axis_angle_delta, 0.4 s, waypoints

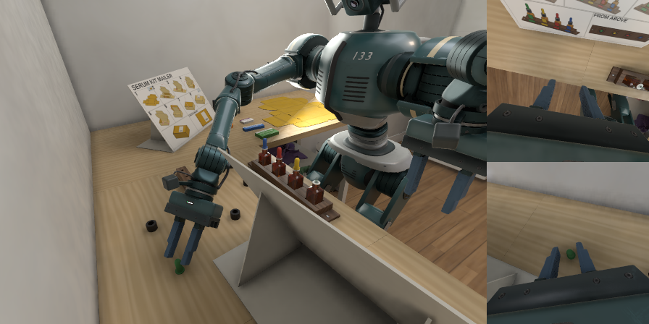R 669 125 45, 60 40 -69, 56 -83 1, 32. L 292 362 193, 1 0 -100, 0 -100 0, 47. Base. Camera 708 501 454, -41 -77 -49, -87 49 -4

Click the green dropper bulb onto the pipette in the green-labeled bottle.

right position: 0.0 -0.1 -2.3; rotation: 0.00 0.25 -0.97 0.1
left position: 0.0 0.0 0.0
base: 0.0 0.0 0.0
